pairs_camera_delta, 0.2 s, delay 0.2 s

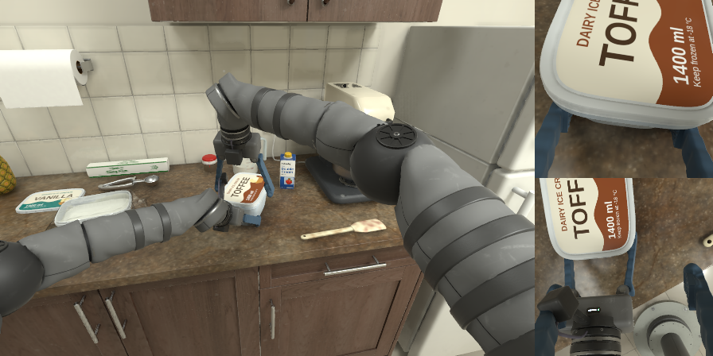R -60 26 706, 5 73 68, 98 9 -17, 124. L -88 123 837, 20 21 96, 96 13 -23, 104. Camera 543, 0 -87 -49

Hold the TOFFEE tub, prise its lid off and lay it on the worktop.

R: position x=-3 y=+28 z=+24 rotation rx=+0.2 ry=-0.1 rz=+0.0 | L: position x=+28 y=+14 z=-26 rotation rx=+0.1 ry=-11.0 rz=-6.2 grip=-16
